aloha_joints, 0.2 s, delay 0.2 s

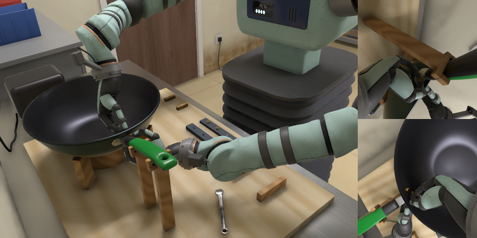R joints 72 36 -56 76 107 -82 154, 579 -17 1017, 3 89 -46, 24 -46 -86, 0, tips 13 35 104, 18 44 105, 3 44 104. L joints 57 38 -77 78 -110 -27 -2, 579 -2 1006, 33 -72 61, -49 42 76, 5, tips 14 -26 90, 18 -51 92, 6 -37 55. Torso joints 300. Base. Camera 831 484 1397, -52 -65 -56, -75 66 -7
[1.003, 0.657, -1.338, 1.368, -1.923, -0.470, -0.036, 0.07, 0.014, -0.026, 0.090, 0.018, -0.051, 0.092, 0.006, -0.037, 0.055, 1.258, 0.626, -0.981, 1.319, 1.860, -1.437, 2.685, 0.00, 0.013, 0.035, 0.104, 0.018, 0.044, 0.105, 0.003, 0.044, 0.104, 0.300, 0.000, 0.000, 0.000]

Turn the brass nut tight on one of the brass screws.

[1.287, 0.754, -1.660, 1.435, -1.963, -0.439, 0.610, 0.08, 0.014, -0.026, 0.090, 0.015, -0.053, 0.092, 0.005, -0.036, 0.062, 1.259, 0.621, -0.983, 1.318, 1.857, -1.436, 2.688, 0.00, 0.012, 0.032, 0.104, 0.017, 0.042, 0.104, 0.005, 0.042, 0.102, 0.300, 0.000, 0.000, 0.000]
